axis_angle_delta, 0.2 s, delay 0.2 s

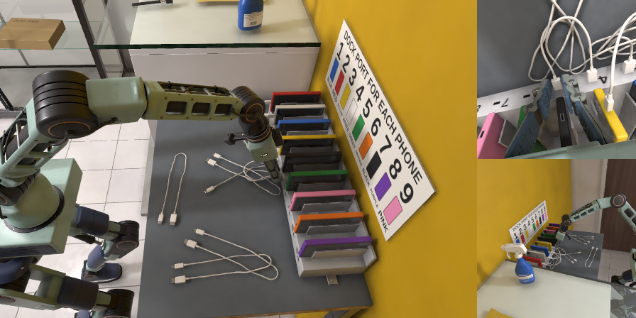R 690 46 50, 36 -1 -93, 1 100 0, 22. Base. Camera 502 -477 802, 9 61 -79, 99 -10 4

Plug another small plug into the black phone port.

position: -0.4 0.0 0.8; rotation: -0.03 -1.00 0.02 0.1
base: 0.0 0.0 0.0
